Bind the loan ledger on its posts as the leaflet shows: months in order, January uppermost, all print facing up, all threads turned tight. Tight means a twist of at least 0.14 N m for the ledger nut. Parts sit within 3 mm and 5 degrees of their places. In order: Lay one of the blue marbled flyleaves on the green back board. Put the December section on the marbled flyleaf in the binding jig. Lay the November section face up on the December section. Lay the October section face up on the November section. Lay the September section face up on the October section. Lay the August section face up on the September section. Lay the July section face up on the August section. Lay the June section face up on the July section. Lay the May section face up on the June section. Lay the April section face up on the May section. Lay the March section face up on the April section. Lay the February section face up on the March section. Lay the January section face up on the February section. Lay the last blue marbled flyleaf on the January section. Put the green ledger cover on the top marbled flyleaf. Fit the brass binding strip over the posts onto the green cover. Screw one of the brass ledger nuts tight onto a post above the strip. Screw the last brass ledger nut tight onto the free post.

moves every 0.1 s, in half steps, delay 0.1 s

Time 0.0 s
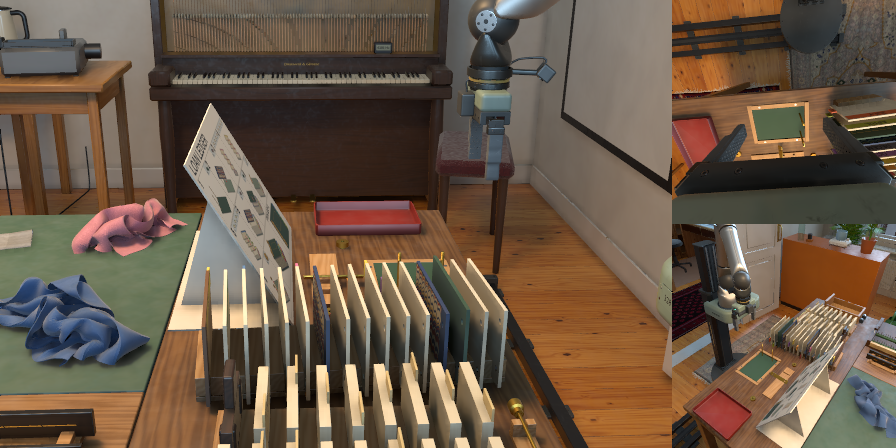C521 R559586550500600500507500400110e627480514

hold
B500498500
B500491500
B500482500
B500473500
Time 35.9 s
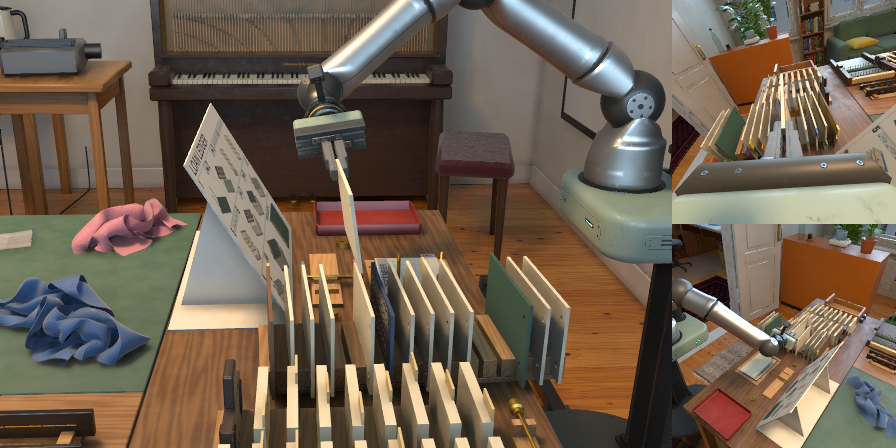C521 R502583531518533407403520489004e562518619

R517506570502500463500
R517504570502500463500
R515504572504500463500
R515506570504500463500
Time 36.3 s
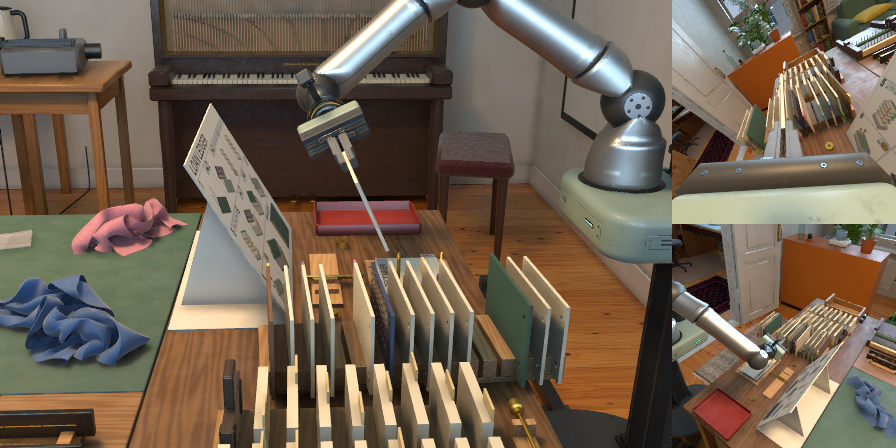C521 R505584545526530408411544490004e562518624

R517508566503502465500
R519516556503502465500
R519524544502500463500
R519530529502500463500
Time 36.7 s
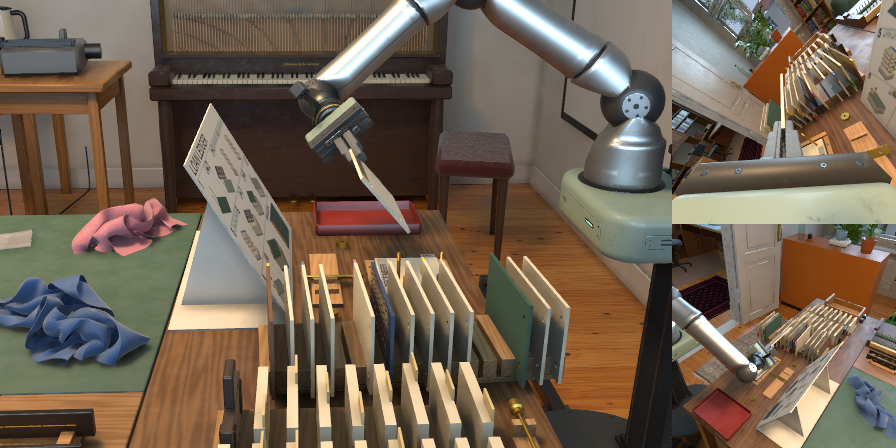C521 R510587560533523408429570492004e561520631

R519536519502500463500
R523538515502500463500
R521538515504500463500
R521538517504502463500
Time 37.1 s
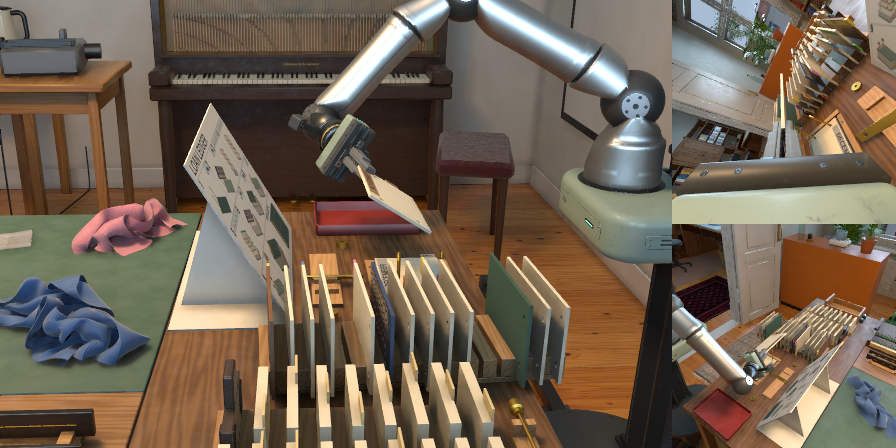C521 R514596564538515409452588495004e558527632

R521538517503502465500
R521538517502500463500
R519538517502500463500
R519538515503502465500
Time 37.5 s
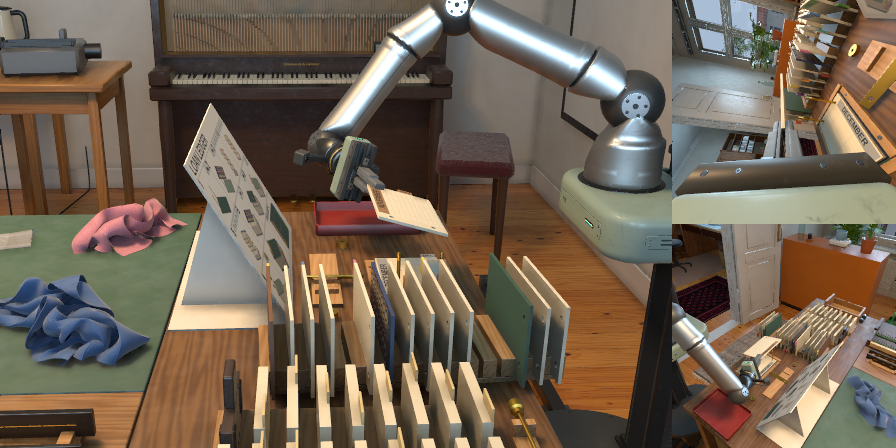C521 R519604568540506409479598497004e555534634

R519538515503500467500
R514538512504500473500
R509534507501500484500
R505524503501500492500
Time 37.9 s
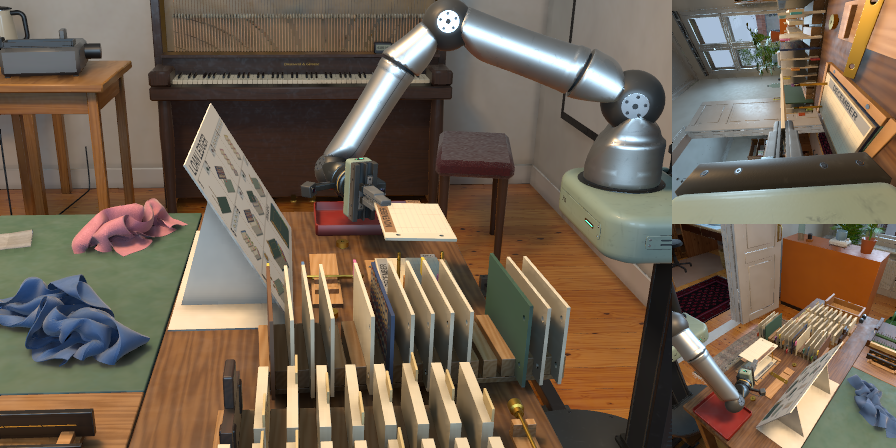C521 R522612570541500409499600499004e552541635

R500516502
R500508500
hold
hold
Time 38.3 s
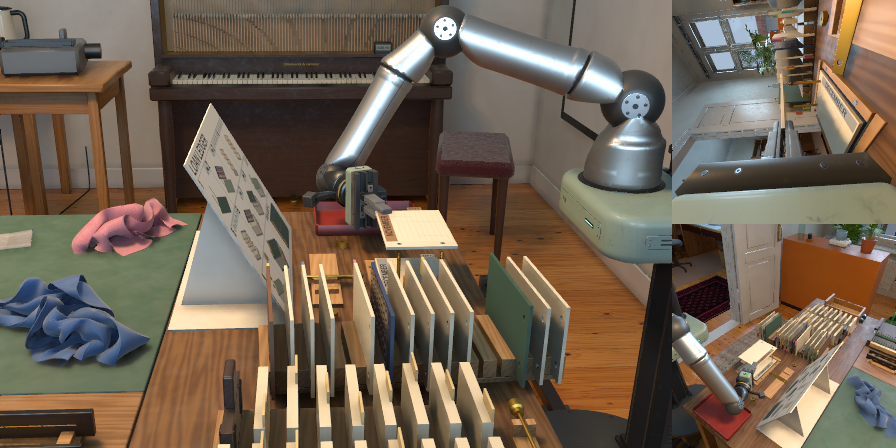C521 R522615570541500409500600500004e552542635

hold
R500502500
R502504500500502500500
R502508500502502500500
R500508500504500499500
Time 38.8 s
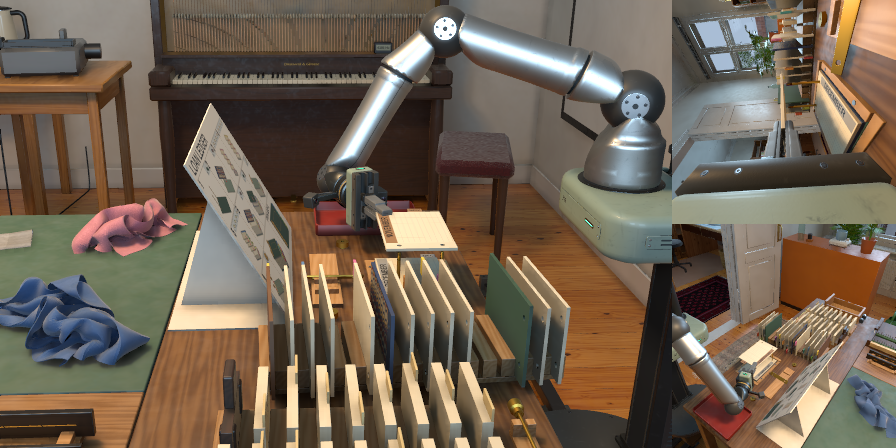C521 R523616570540501408500600501004e552542635

R500512500508500499500
R500514500510500500500
R504510499508500501500
R504508499506500501500
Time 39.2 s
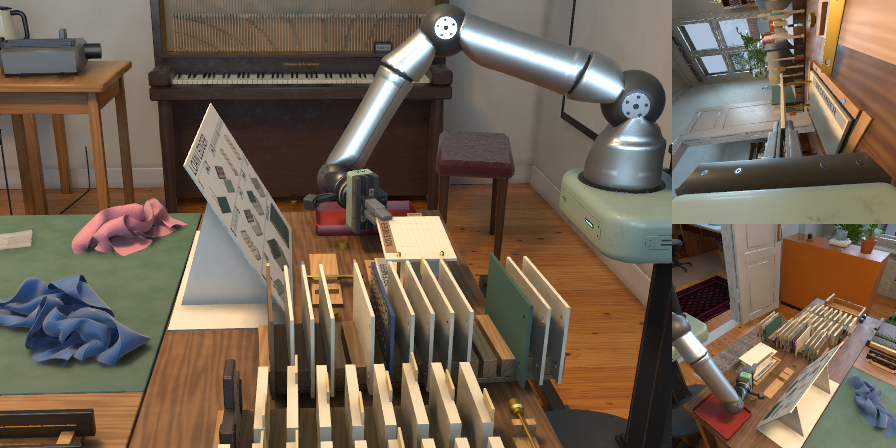C521 R523618570540506409500600507004e552542634

R498506500
R492508499504500499500
R496514499508500499500
R502518498512500500500
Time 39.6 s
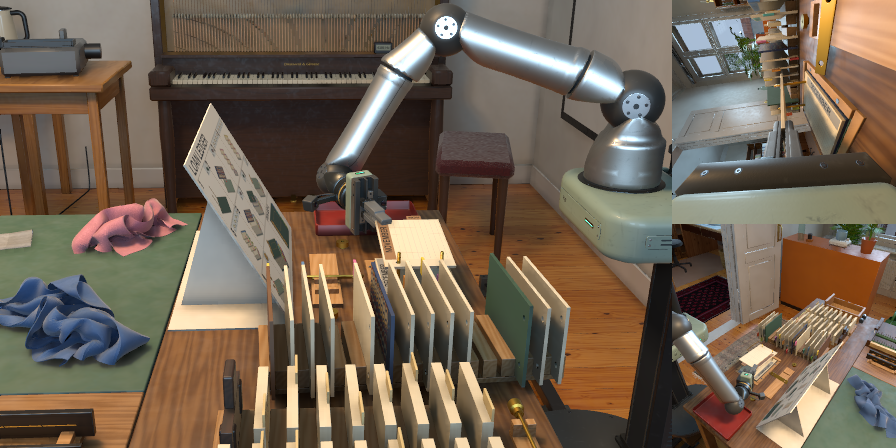C521 R522620570540511409500599512004e552541633

R504518497514502502500
R502518498514500502500
R502520498512500500500
R499518496512500500500
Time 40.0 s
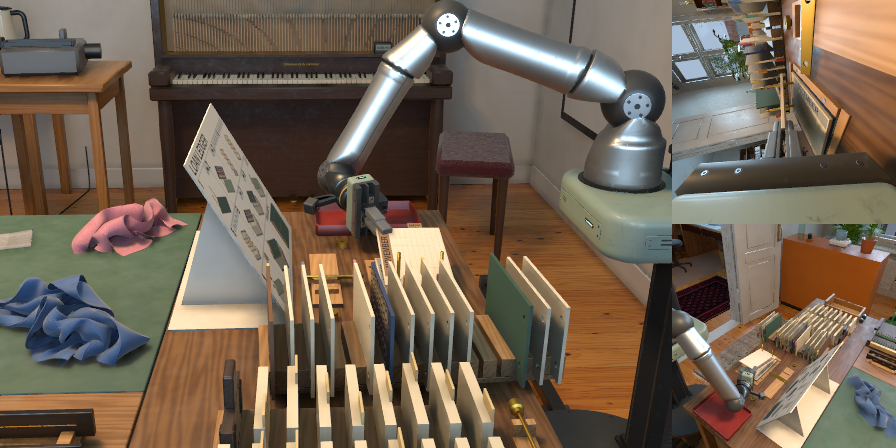C521 R523624570540520410499598521004e552539630

R500510498
hold
R500500500500500500500
hold
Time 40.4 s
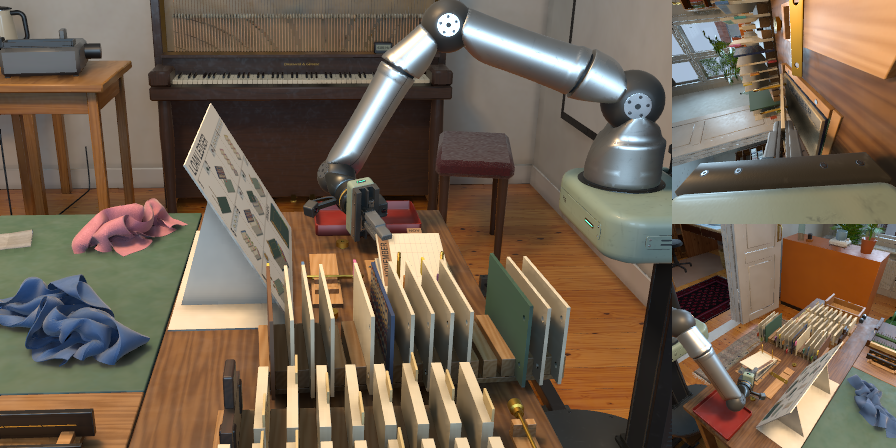C521 R523626569540524411499597526004e552539629

hold
hold
R500500500500500500540
R500500500500500500540
R500500500500500500540
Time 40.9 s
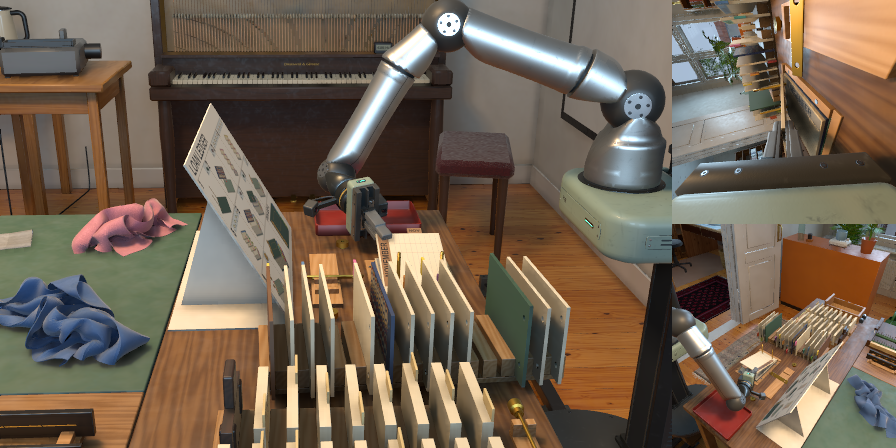C521 R523626569540524412498597526034e552539629

R500500500500500500516
hold
hold
R501500504
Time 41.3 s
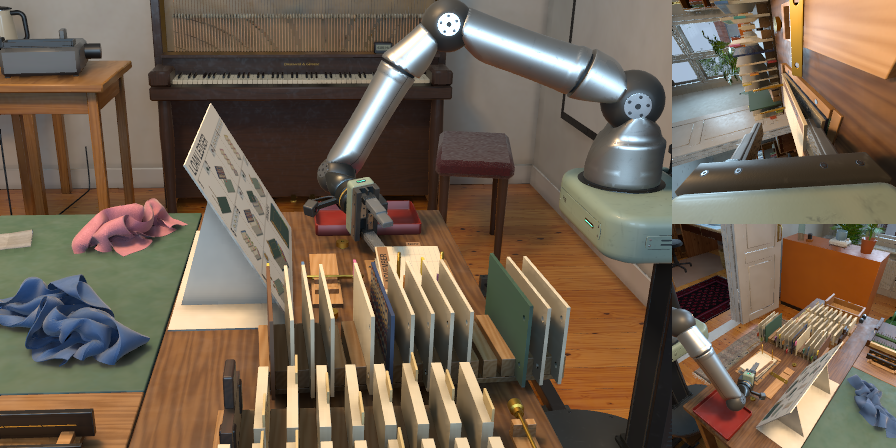C521 R523626569540524412498597526061e552539629

R500500510
R498500523
R496500537
R496496539499500504500
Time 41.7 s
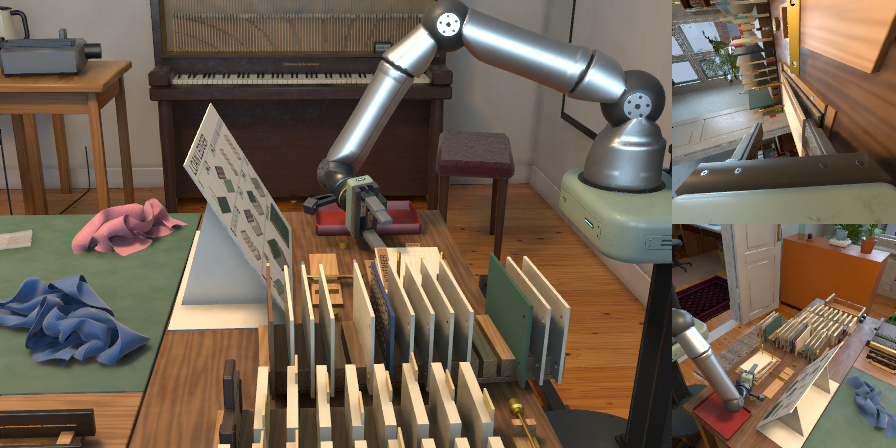C521 R522626573540524412498597526061e552539630

R497486531498498511500
R500476514497496517460
R503466495494496525460
R504460485493494532470
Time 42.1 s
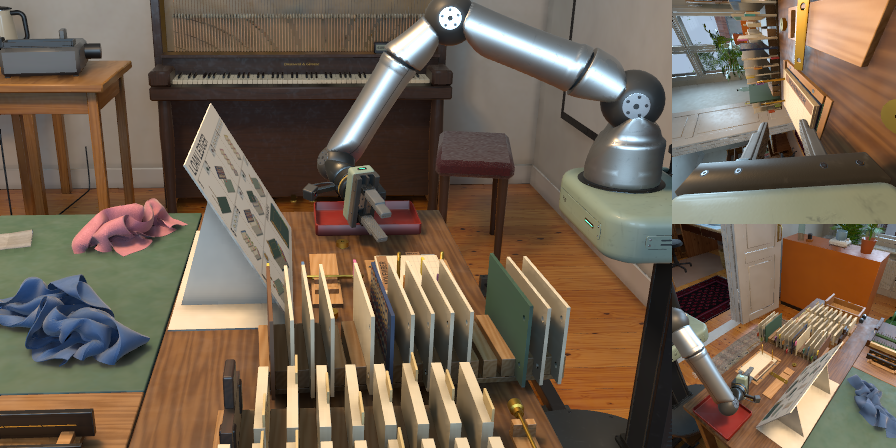C521 R522622578539526412488596523028e554536633

R503456483493494533500
R505458481491494534500
R506460477491494534500
R507468467493494533500
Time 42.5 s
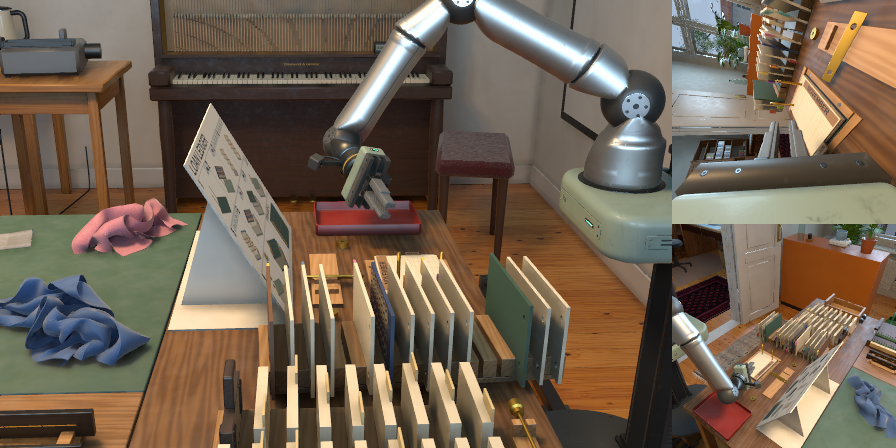C521 R523612573535531411459590515013e560524633

R511478456493496533500
R516486447493496533500
R517490441491494534500
R517492439491494534500
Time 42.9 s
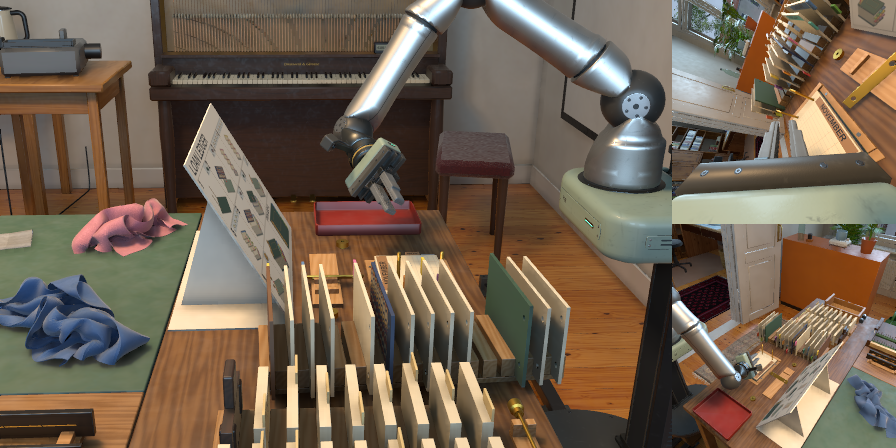C521 R526608561530534411436577508013e563518630

R516492437493494533500
R518494436493494533500
R516494437493496533500
R517494439493496533500
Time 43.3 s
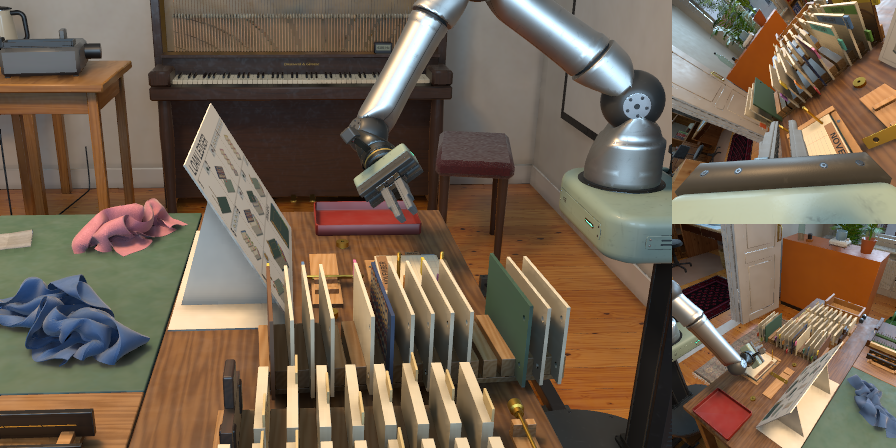C521 R530607547524536410418558501013e565514627

R519494438493494533500
R517496441491494534500
R515502443491494534500
R516508445493496533500
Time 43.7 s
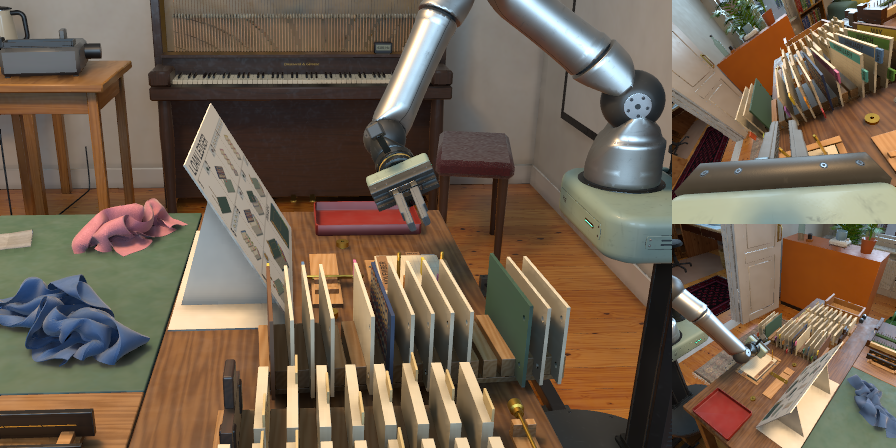C521 R534606534519536409406534494013e565514624

R516512445493496533500
R514514449493494532500
R511514452493494532500
R512512460494496525500
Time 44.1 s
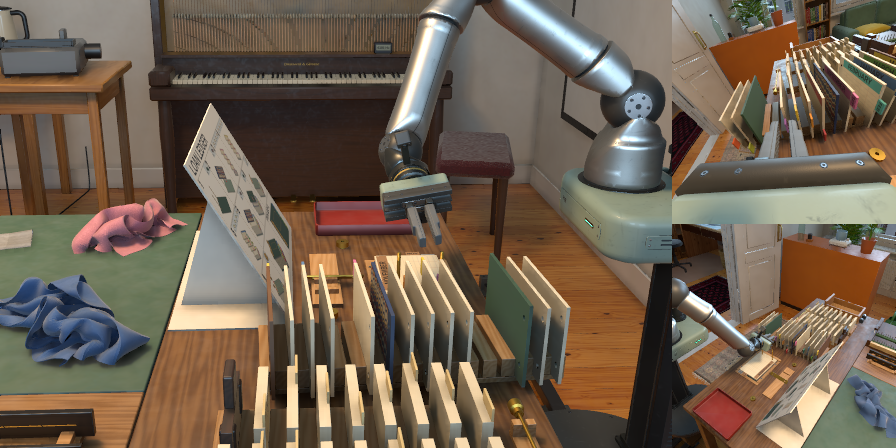C521 R537609522514535407401509489013e562518622

R508508472497498517500
R504504485498500511500
hold
R500500500
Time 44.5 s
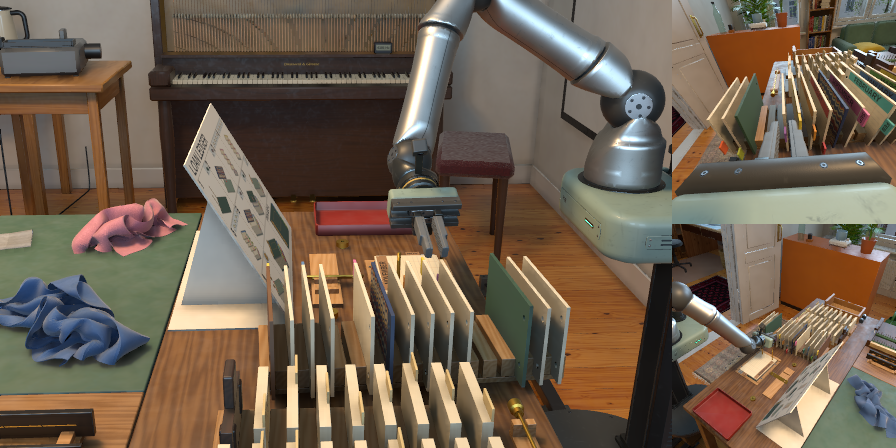C521 R538610518511534407401500488013e561520621

hold
hold
R501502492
R501506484
R504510473
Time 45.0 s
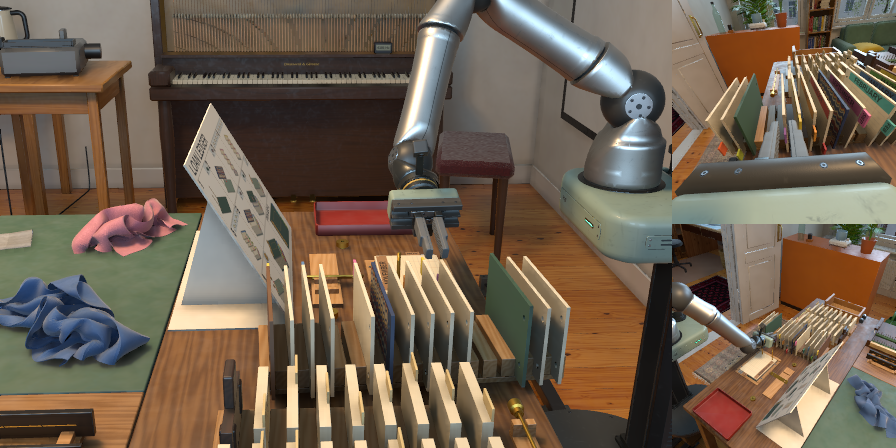C521 R539611516512534407401500488013e560520620

R503512467
R503514465
R503512467
R504510475
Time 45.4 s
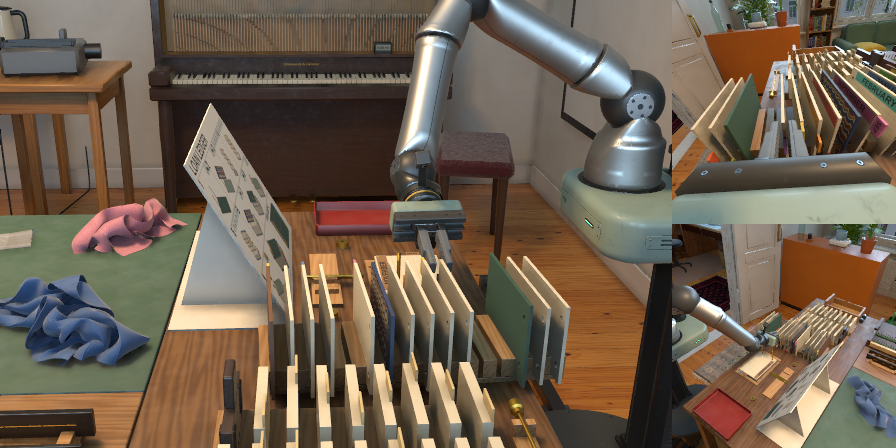C521 R539614509512534407401500488013e558524616

R503506481
R501502492
hold
R500500500500500500487
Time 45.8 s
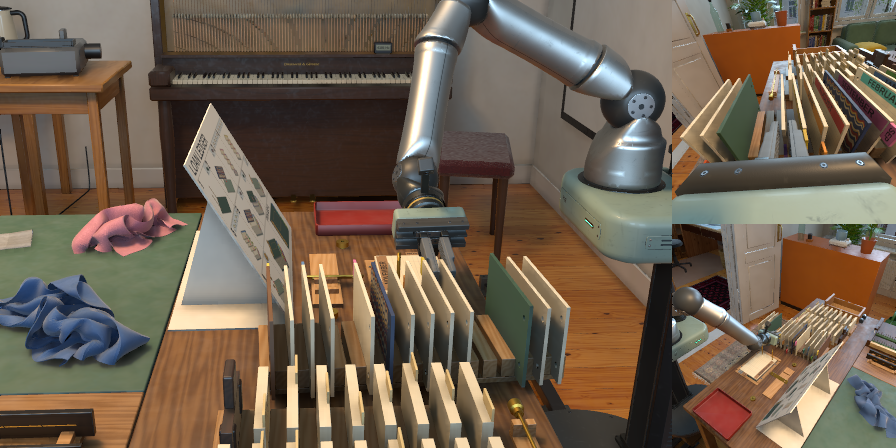C521 R540615506511534407401500488013e557525614

hold
hold
hold
hold
R500490500
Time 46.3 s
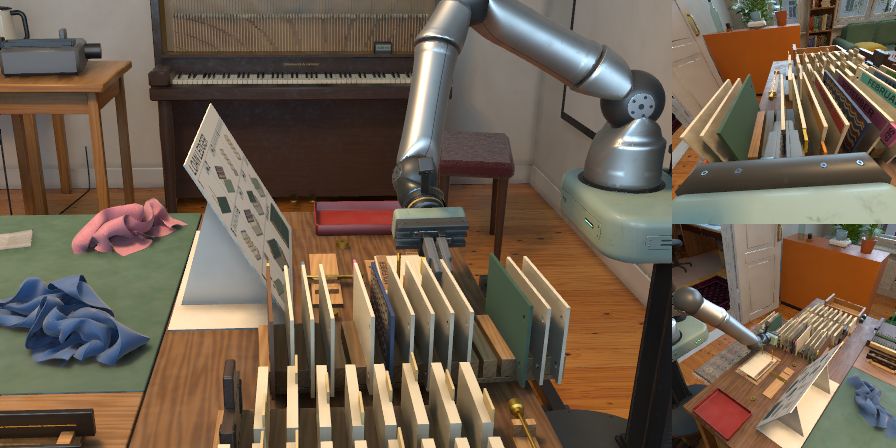C521 R540615506511534407401500488004e557525614

R500478502
R499456508
R499438516
R497426531
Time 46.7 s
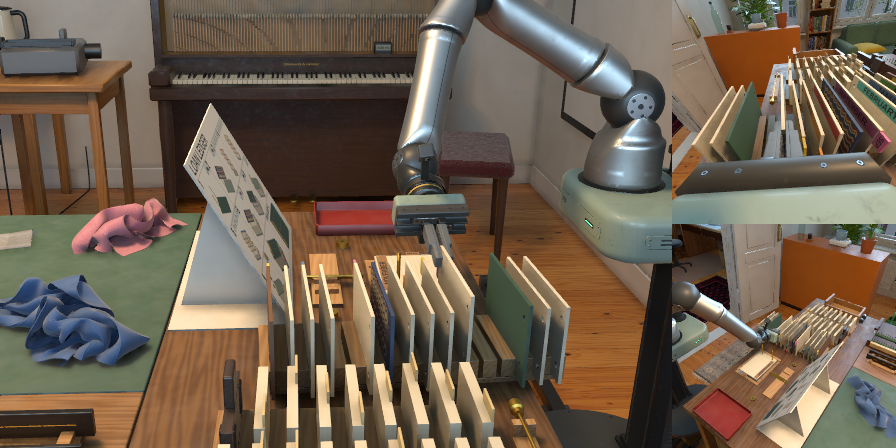C521 R540606508511534407401500488004e562518616

R495420545
R493418556
R493422560500500498500
R491440560500500490500
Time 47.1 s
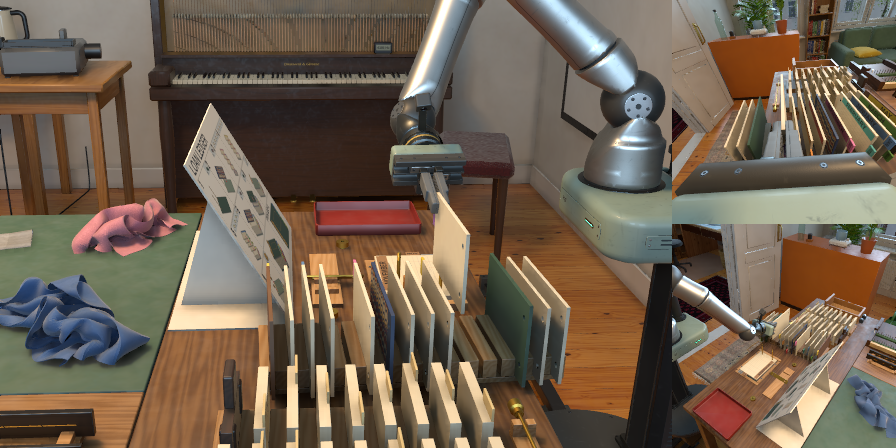C521 R538590518511535407401500488004e571507620

R490460562499500482500
R484482565500500474500
R484498567503500467500
R484504567502500463500
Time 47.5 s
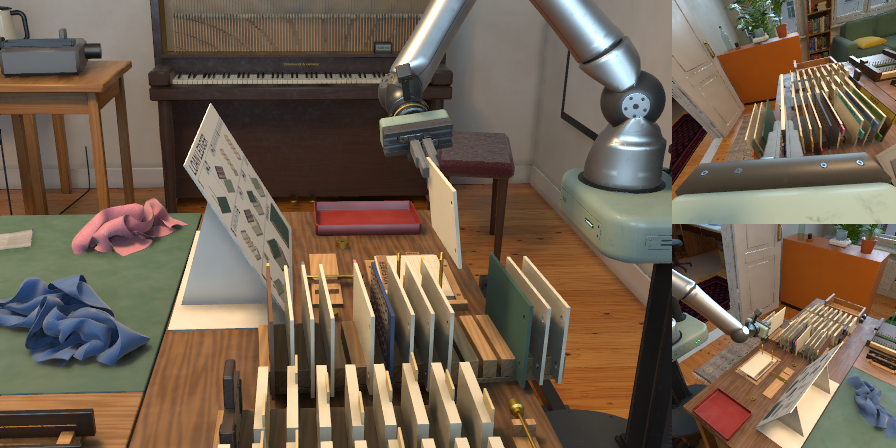C521 R535583535518533407403520489004e578500626

R486506567502500463500
R484506567502500463500
R484506567502502463500
R484506567504502463500
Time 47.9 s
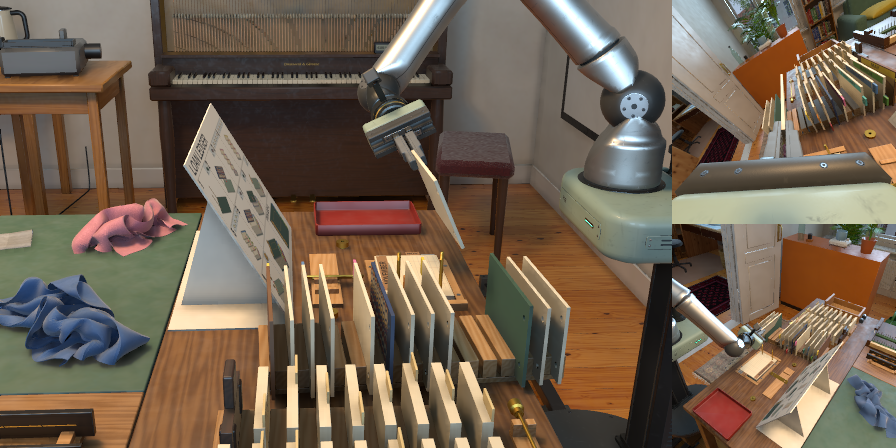C521 R532584548525529408411544490004e576503630

R486508563502500463500
R486516551503500465500
R488524538503502465500
R490530524502502463500
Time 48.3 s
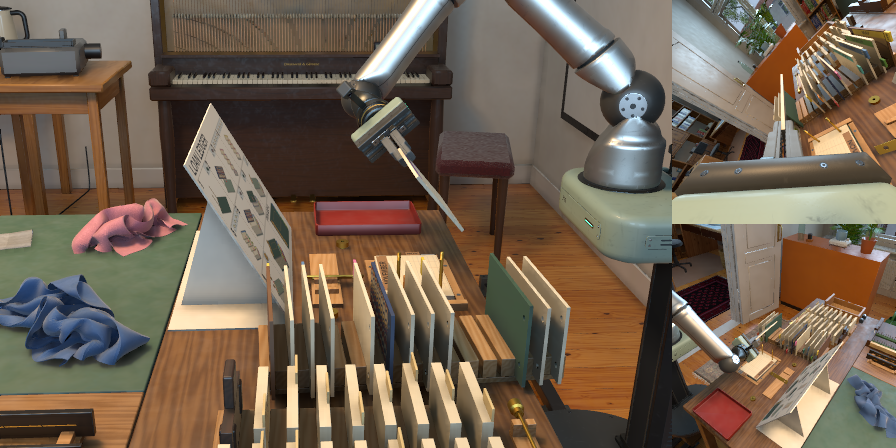C521 R529587562533523408429570492004e571510635

R490536516504500463500
R490538512504500463500
R490538512502502463500
R490538514503502465500
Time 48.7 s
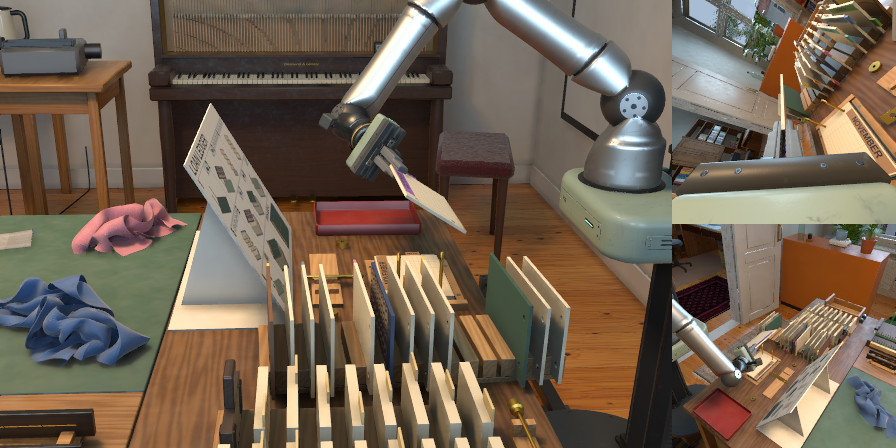C521 R527596565538515409452588495004e563520636

R490538514503502465500
R492538511502502463500
R490538512502502463500
R490538512505500465500
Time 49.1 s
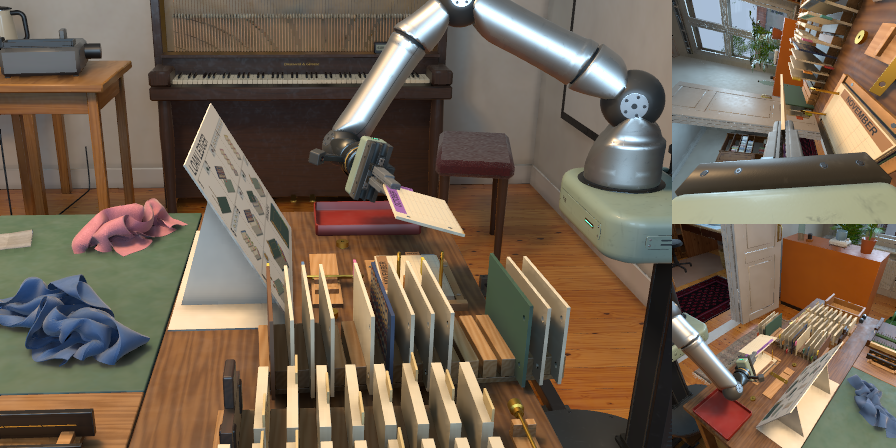C521 R524604568540506408478598498004e557531636

R490538512503500467500
R491536509502502473500
R495534507501502482500
R498526502501500492500
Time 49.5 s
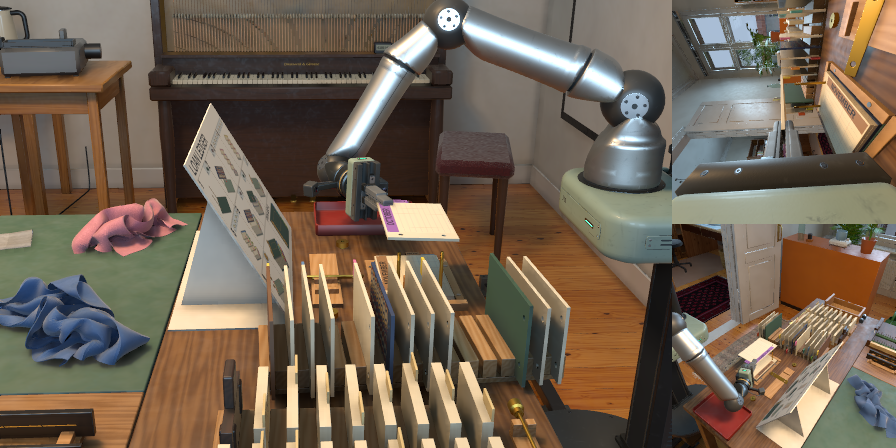C521 R523612570540500408499600500004e553540637

R500516500
hold
hold
hold
R498508498502500498500
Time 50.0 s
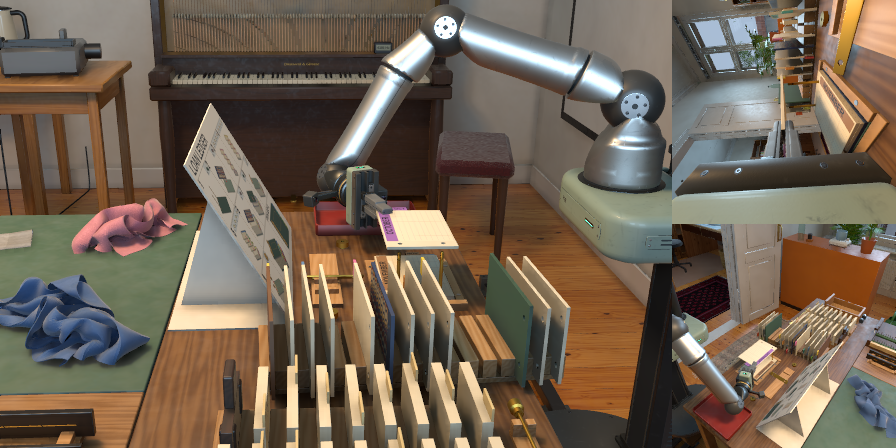C521 R523615570540500408500600500004e552542636

R498514498506500497500
R500516500508500499500
R500514500508502501500
R502512500508500501500
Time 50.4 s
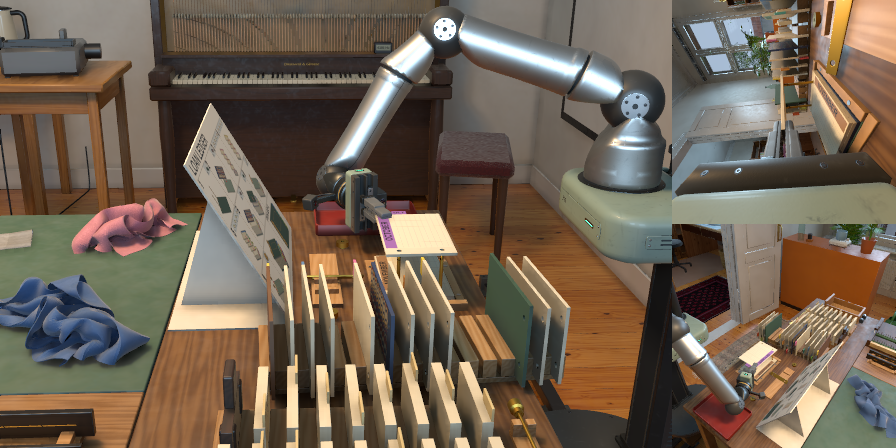C521 R522617570540503409501600504004e552543636

R504508499506500501500
R498506498504500501500
R492508499504500501500
R498516498510500500500
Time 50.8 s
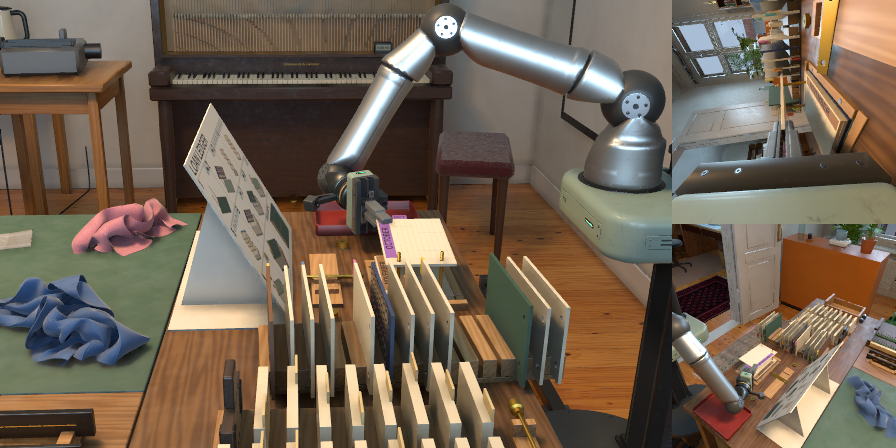C521 R522619570540509409500600509004e552542634

R502524498516502499500
R502526498518502501500
R501524496516500501500
R501514496510500500500
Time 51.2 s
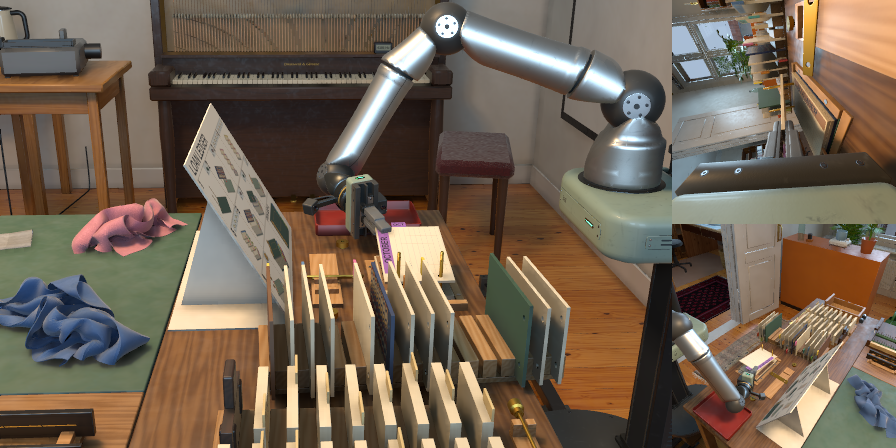C521 R522625569540520410499598521004e552540631

hold
R500500500
hold
R500500500500500500540
